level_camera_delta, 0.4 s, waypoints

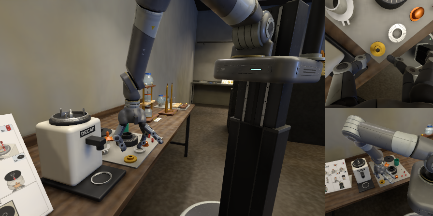R -123 314 666, -3 100 6, 91 0 42, 45, tips 0 -35 176, 30 125 157, 0 33 178, -30 125 157. Base. Camera 388, 1 21 98, 100 -3 0

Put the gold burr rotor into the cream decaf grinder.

R496544505500500500501t500500500i500501501m500500500r500501501 B500500500
